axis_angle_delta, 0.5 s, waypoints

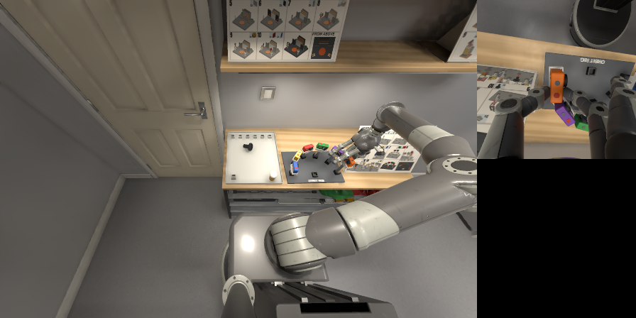R 492 -462 176, -8 7 -99, -7 99 7, 18, tips 0 -22 175, 30 106 172, 0 19 178, -30 95 177. Base. Camera 10 156 901, 55 -1 -84, -1 -100 0

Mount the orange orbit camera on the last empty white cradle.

position: 0.0 0.0 -0.7; gripper: 1.9; thumb: 0.0 -0.2 0.0; index: 0.0 0.0 0.0; middle: 0.0 0.2 0.0; ring: 0.0 0.0 0.0
base: 0.0 0.0 0.0
